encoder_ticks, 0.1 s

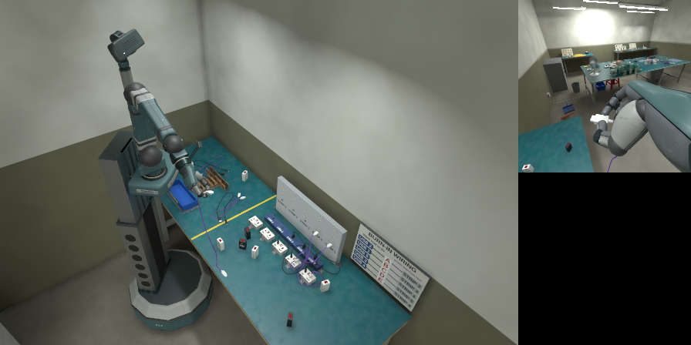R joints 46 -7 114 16 55, 458 -366 642, 69 -1 -72, 5 -100 6, 3, tips 17 33 107, 19 59 110, 6 45 63. Torso joints 819. Base. Camera 776 -1353 1617, -10 76 -65, 99 14 1
2577,1971,3342,2230,2674,3,17,33,107,19,59,110,6,45,63,819,0,0,2048

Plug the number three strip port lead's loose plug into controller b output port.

2639,1948,3363,2234,2666,0,21,59,87,24,32,86,6,45,63,819,0,0,2048
